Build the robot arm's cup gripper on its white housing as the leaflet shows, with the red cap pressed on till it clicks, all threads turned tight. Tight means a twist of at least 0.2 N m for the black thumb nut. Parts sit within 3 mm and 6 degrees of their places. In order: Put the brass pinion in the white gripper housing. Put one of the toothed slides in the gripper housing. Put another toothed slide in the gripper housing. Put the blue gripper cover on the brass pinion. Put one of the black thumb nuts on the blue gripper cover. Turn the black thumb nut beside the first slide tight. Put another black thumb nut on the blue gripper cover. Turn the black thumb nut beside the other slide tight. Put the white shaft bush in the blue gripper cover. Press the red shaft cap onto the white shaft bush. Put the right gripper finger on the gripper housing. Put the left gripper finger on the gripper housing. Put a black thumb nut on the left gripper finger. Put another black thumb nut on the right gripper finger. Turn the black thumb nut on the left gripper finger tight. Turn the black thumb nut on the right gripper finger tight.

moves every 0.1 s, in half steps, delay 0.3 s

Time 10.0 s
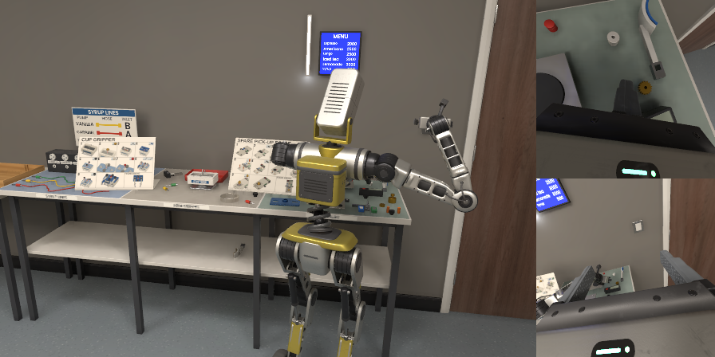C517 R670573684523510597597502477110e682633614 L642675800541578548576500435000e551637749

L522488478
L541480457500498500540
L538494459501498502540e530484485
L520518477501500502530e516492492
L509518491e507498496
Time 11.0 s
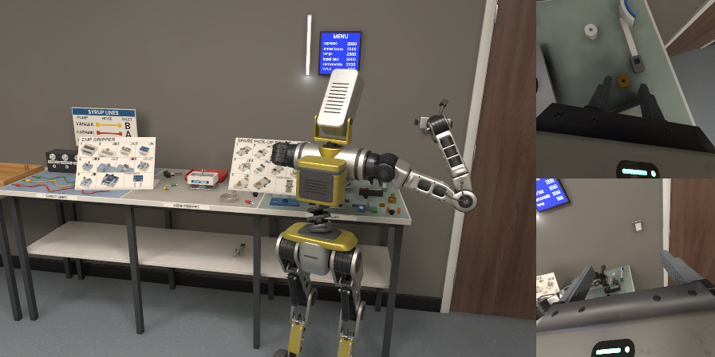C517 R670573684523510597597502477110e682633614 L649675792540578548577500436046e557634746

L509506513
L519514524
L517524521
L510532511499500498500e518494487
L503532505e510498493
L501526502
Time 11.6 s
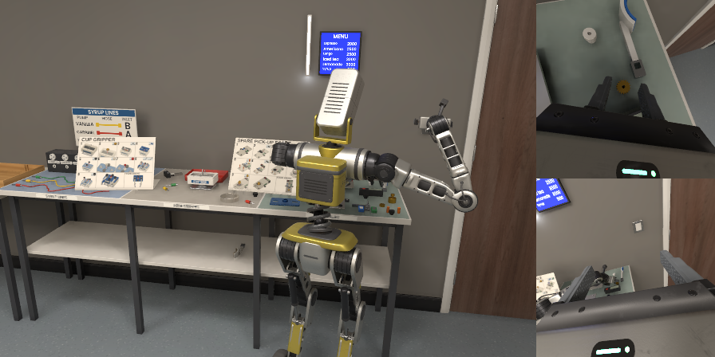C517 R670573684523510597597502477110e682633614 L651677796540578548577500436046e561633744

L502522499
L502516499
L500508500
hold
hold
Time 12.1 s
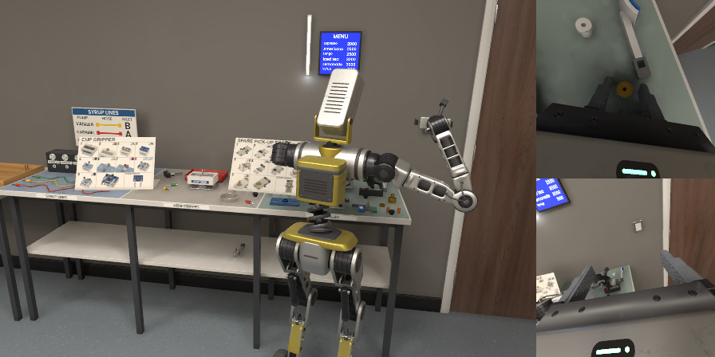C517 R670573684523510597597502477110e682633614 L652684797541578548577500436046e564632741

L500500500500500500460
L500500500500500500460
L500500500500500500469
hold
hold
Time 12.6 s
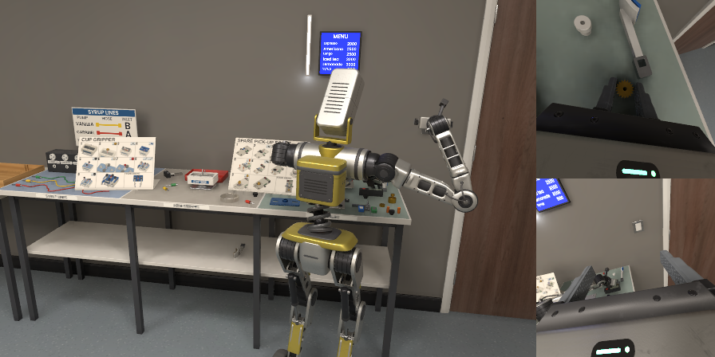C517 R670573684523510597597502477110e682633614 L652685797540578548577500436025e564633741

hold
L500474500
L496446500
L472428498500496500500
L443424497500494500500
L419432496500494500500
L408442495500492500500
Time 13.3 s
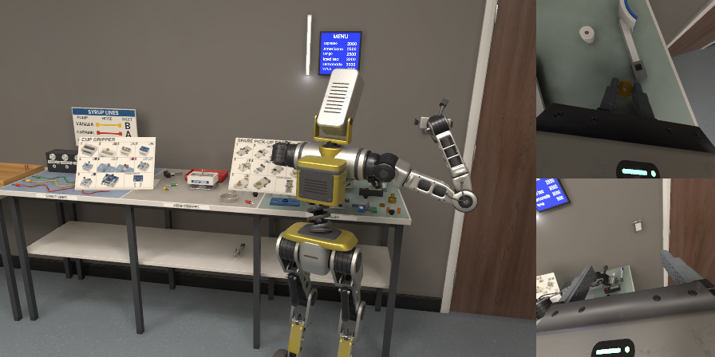C517 R670573684523510597597502477110e682633614 L651678796540578548577500436024e563631743

L403450495498492501500
L402452496498492501500
L401450494500490500500
L401450494501490502500
L403450495499490503500
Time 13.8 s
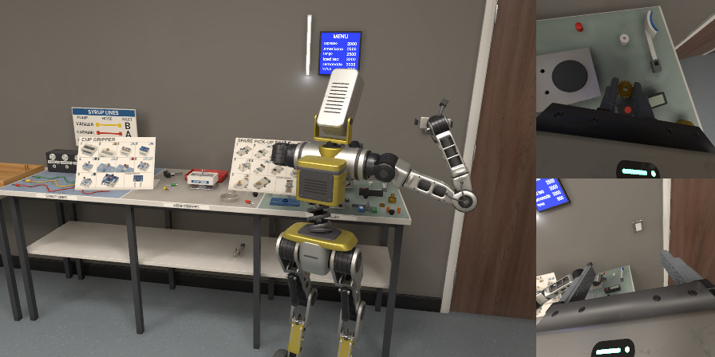C517 R670573684523510597597502477110e682633614 L629661794537577551581499441024e540630757

L403450495498488501500
L402450496498488501500
L399452495498488501500
L401450494500486500500
L401450494500486500500
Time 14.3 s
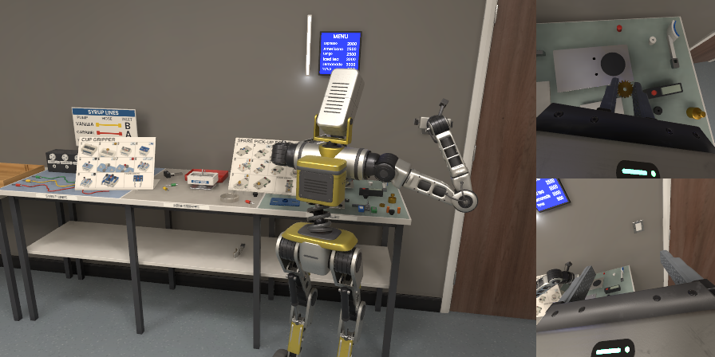C517 R670573684523510597597502477110e682633614 L602647792532577554586500450024e518627761

L402450496498488501500
L402450496498486501500
L401450494500486500500
L401450494500486500500
L400454497498486501500
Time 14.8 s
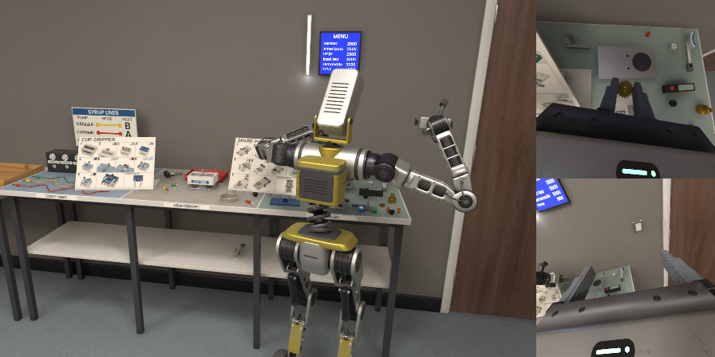C517 R670573684523510597597502477110e682633614 L576634790526578558592499460024e497621760

L398458497498486501500
L394462499500486500500
L392468503500486500500
L391478506498486501500
L391486506498486501500
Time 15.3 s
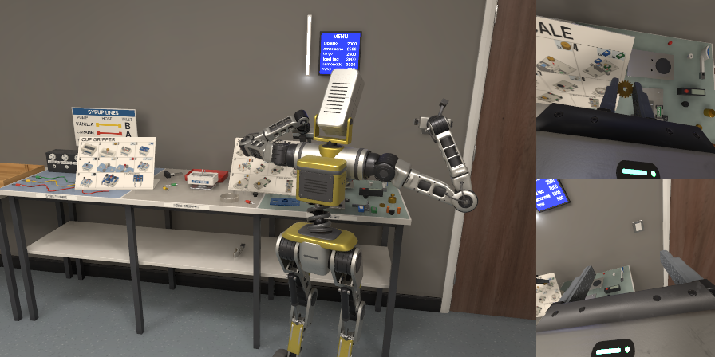C517 R670573684523510597597502477110e682633614 L549622788518578560596499472024e478615752

L390494508501486502500
L392500512501486502500
L391508514500486500500
L392516516500486500500
L393524518500486500500e463474409
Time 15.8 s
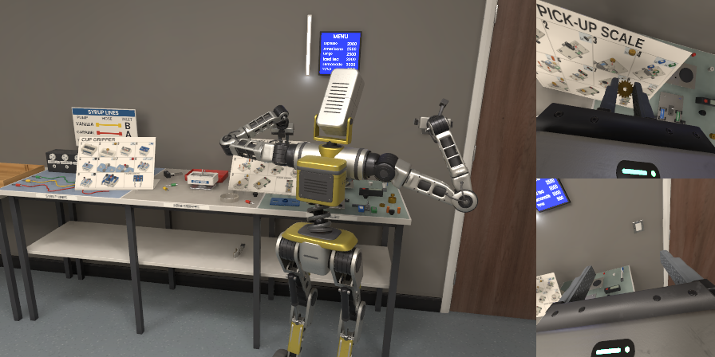C517 R670572684523510597597502477110e682633614 L519618789510578562599500484024e456609733

L396528521500486500500
L397532523502486499500
L396536521500486500500
L396536521500486500500
L399534522500488500500
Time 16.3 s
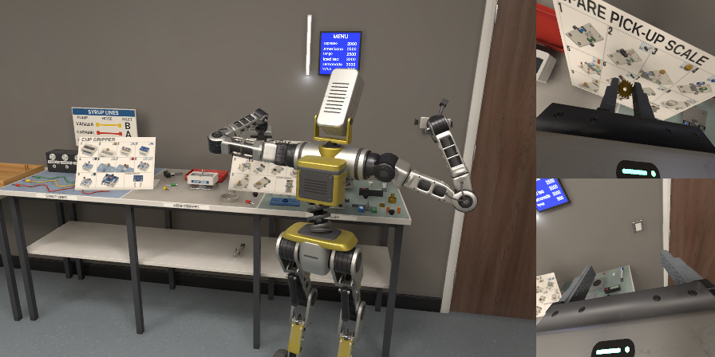C517 R670572684523510597597502477110e682633614 L490623794502578563600499497024e445602708

L399534522501488502500e496498475
L398534520501488502500e498504487
L398534520500488500500e498506492
L398536520500488500500
L399536522501490502500
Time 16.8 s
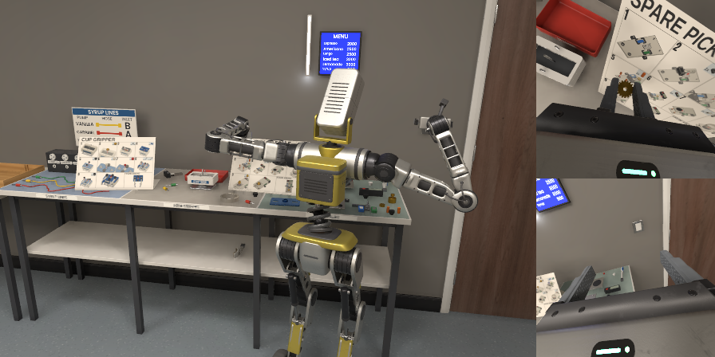C517 R670573684523510597597502477110e682633614 L462633799495578563600499509024e443599697

L399536522501490502500
L399534522500490500500
L402534523500492500500
L403534522500492500500
L410534521500492500500
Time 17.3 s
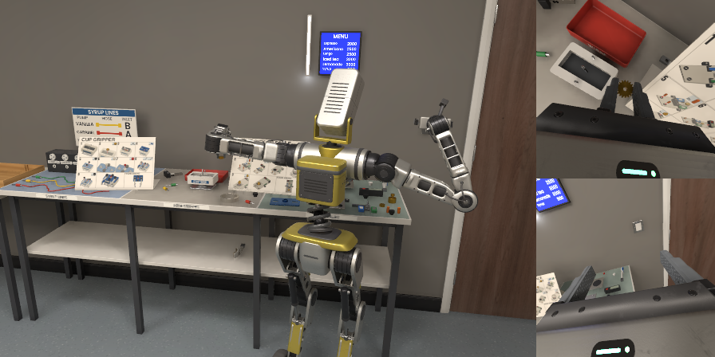C517 R670573684523510597597502477110e682633614 L434643804489578562598499519024e443600697

L428534516
L450534512501496502500
L475532508
L493528504
L498518501
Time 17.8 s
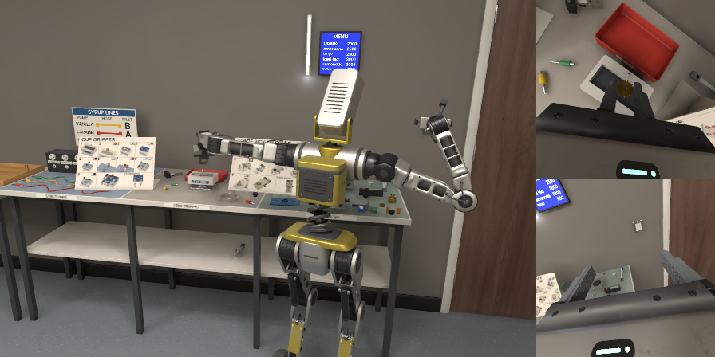C517 R670572684523510597597502477110e682633614 L411652808485578561597499525024e444604707

hold
hold
hold
L504500500
L505502502
L505502502
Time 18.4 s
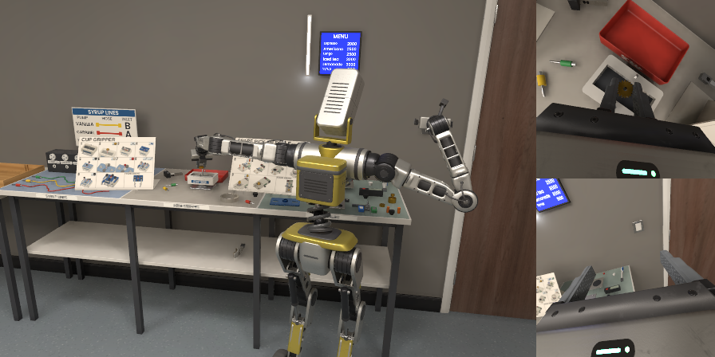C517 R670573684523510597597502477110e682633614 L408657809484578561597500526024e445605710

L506502504
L505502502
L505504502
L503506501499500498500
L501506502
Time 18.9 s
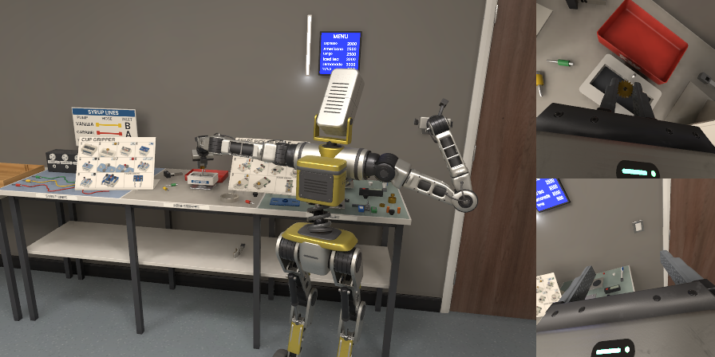C517 R670573684523510597597502477110e682633614 L410658810484578561597500525024e445605710

L500508500e498512501
L500508500e501506497
Le500502500
hold
hold
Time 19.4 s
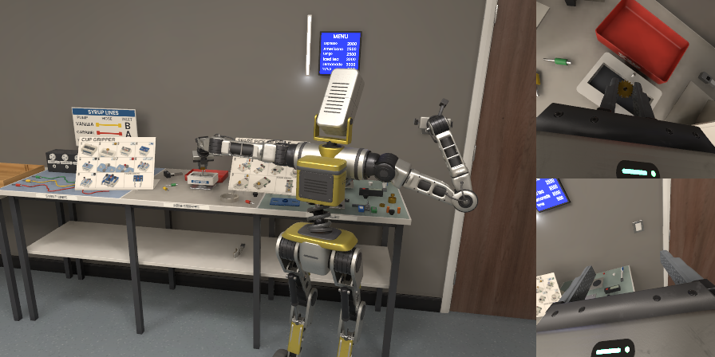C517 R670572684523510597597502477110e682633614 L410660810485578561597499526024e445606710

hold
L502510499
L502520499
L502526499
L502526499
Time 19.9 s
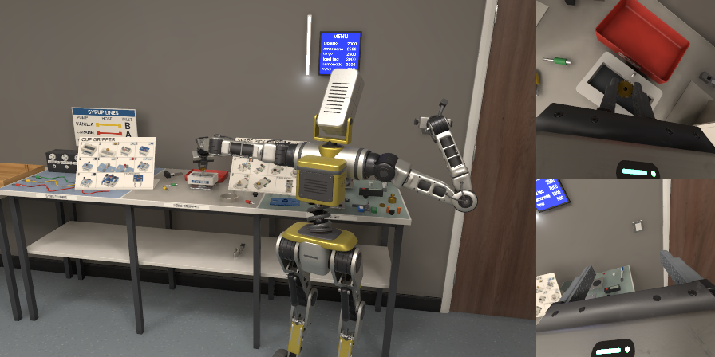C517 R670572684523510597597502477110e682633614 L410660810485578561597499526024e445607710

L502526499
L502524499
L502518499
L502514499
L502510499
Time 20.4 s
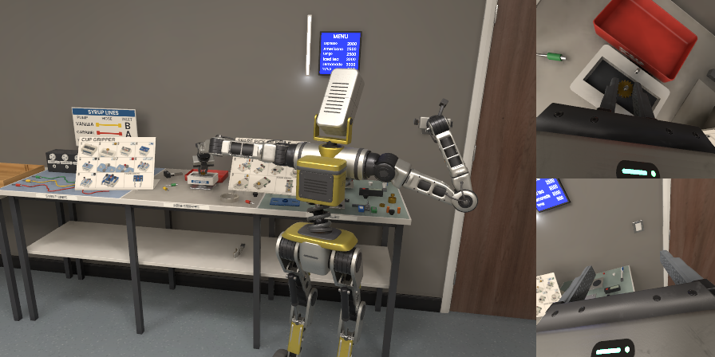C517 R670572684523510597597502477110e682633614 L410667810485578561597499525024e445607711

L502508499
L502506499
hold
hold
L502500499500500500510
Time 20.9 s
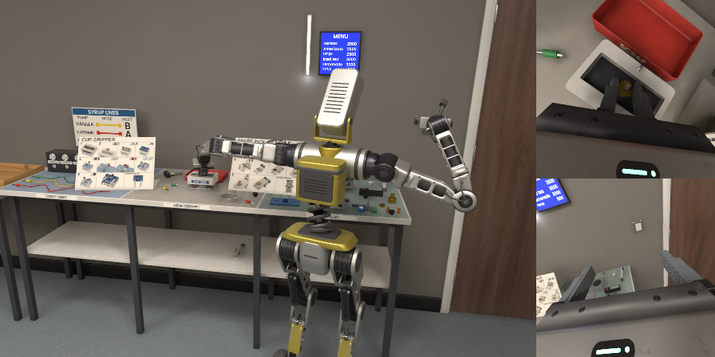C517 R670572684523510597597502477110e682633614 L410670810485578561597499526024e446608712

hold
L500500500
hold
hold
hold
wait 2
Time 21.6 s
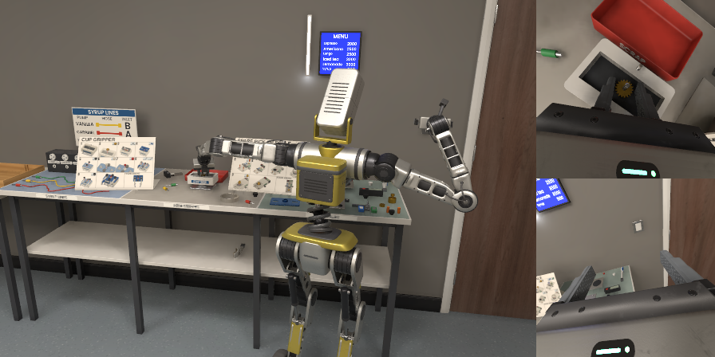C517 R670573684523510597597502477110e682633614 L410670810485578561597499525034e446608712

L497500499
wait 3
R488530520496492500460 L500482500
R475560539490480503460 L500464500
R466580553486472503460 L500448500
R461588556482464500460 L502440499
R456594556479458499467 L500438500
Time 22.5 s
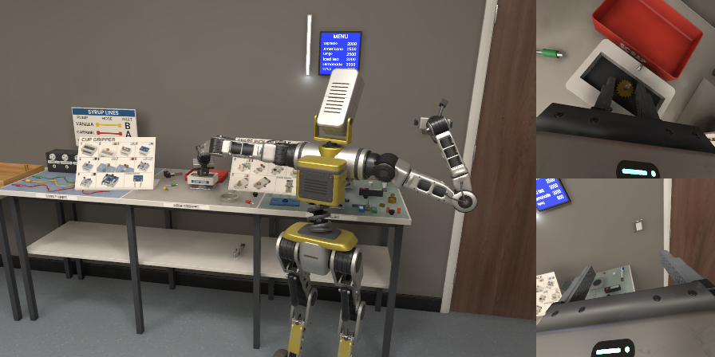C517 R669575685521511597598502479105e682634614 L410669810485578561597499525034e446608712

R457594553477454498500 L500444500
R457594553474450497500 L500466500
R455594549472448494500 L500488500
R454596546472446489500
R453596544476446488500
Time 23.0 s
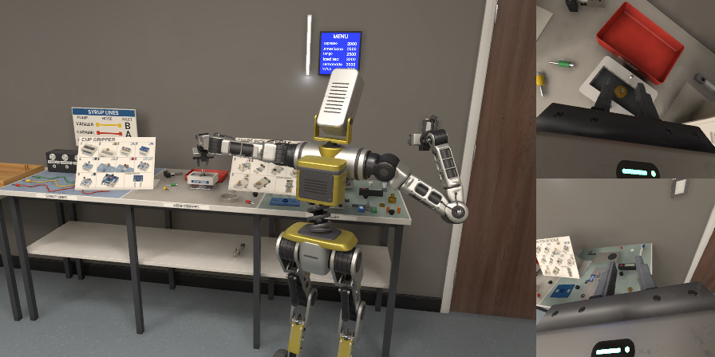C517 R658599700487528595599501513032e676648617 L410654810485578561597499526034e445605709

R455594540477446485500
R458592537478448482500e527476549
R458594532479448481500e516504572
R456594533483448479500e504522588
R456594533485452479500e495526588
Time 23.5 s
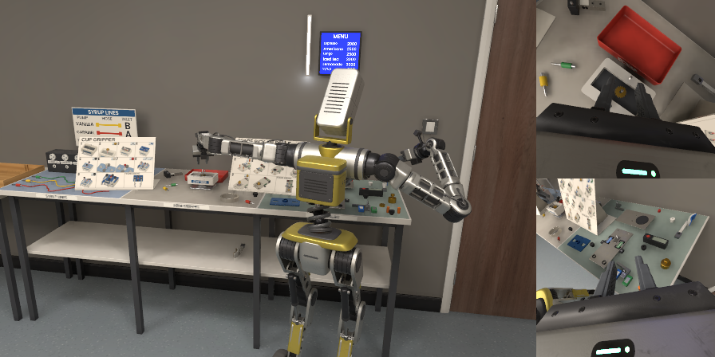C517 R645624712449552569581501559032e680643620 L410652810484578561597499526034e445605709

R455596531487456479500e486528583
R457596530490460480500e480530572
R462592528494466483500e475530562
R474582520496476487500
R486568512498486492500
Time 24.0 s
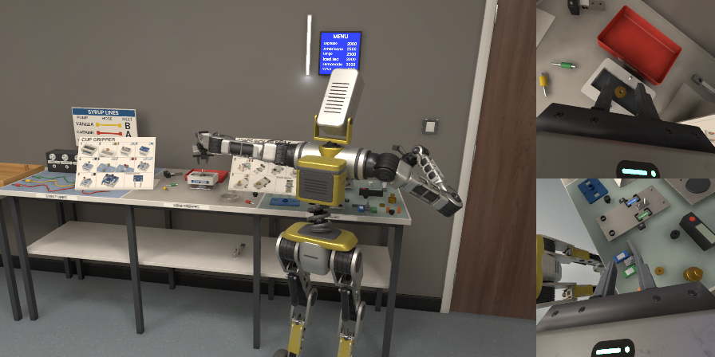C517 R633650721437570532546501589032e680648642 L410652810484578561597499526034e445605709

R494540505500494496500
R498514501
hold
hold
R488508508
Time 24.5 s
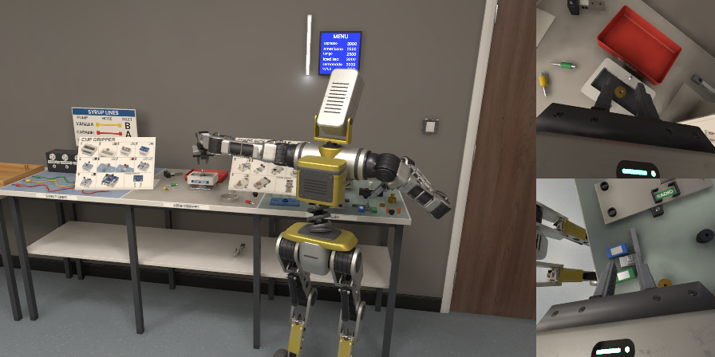C517 R626670725439578517526500596032e674654651 L410652810485578561597499526034e445605709

R478520513500498500500
R476528514498496501500
R481528512
R489526505500498500500
R496524502
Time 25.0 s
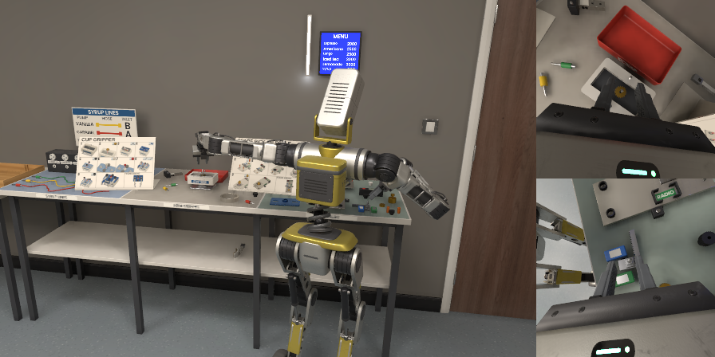C517 R624672727439578517526500597032e673655652 L410652810485578561597499526034e445605709

R498520501
R500514500
R500508500
hold
hold
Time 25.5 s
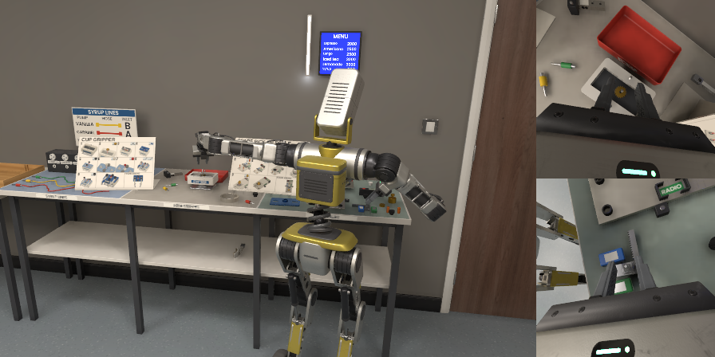C517 R621679728439578515524500597032e671657653 L410652810485578561597499526034e445605709

R500500500500500500468
hold
hold
hold
hold
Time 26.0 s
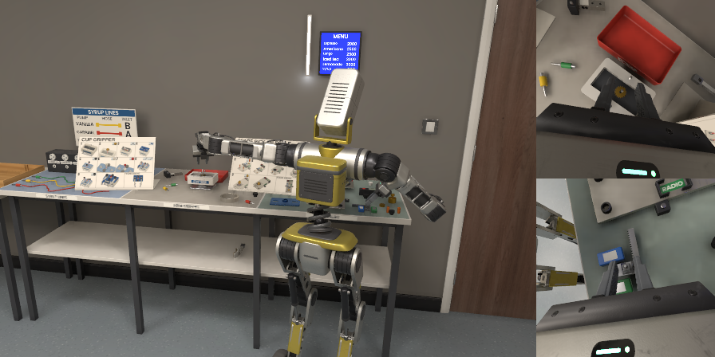C517 R621680728439578515524500597011e671658653 L410652810485578561597499526034e445605709

hold
R500474500
R500448500
R500422500
R500406500
R500404500
R500416500
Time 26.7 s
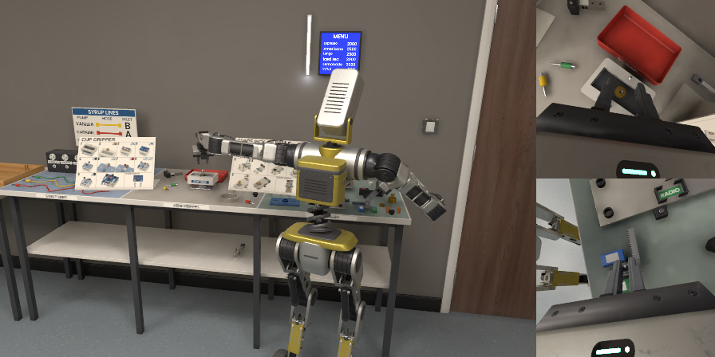C517 R621675728439578515524500597011e672656654 L410652810485578561597499526034e445605709

R500450500
R500482500
hold
hold
B499500502
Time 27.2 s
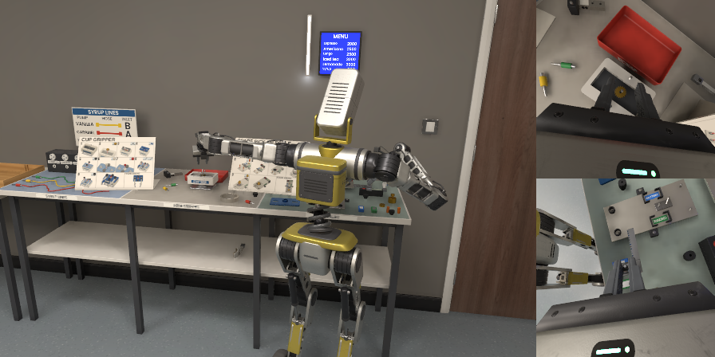C517 R621653728439578515524500597011e675648662 L410652810485578561597499526034e445605709

B499500507
B500500514
B500500521
R498500501 L497500499 B500500528
B499500535
B499500541
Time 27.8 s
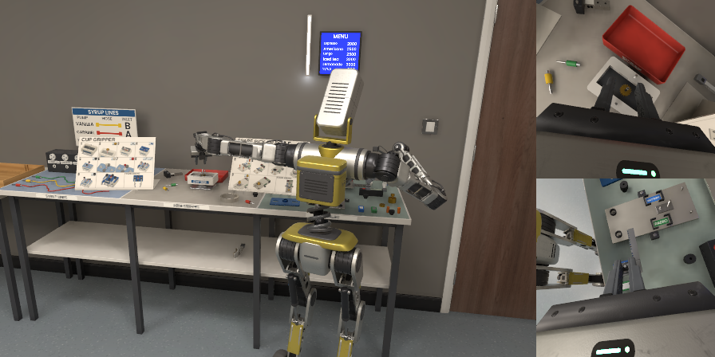C517 R619653729439578514522500598011e675648664 L407652806483578561596499528034e444605707

L499500498 B499500548
B499500554
B499500559
L499500498 B498500564
B498500569
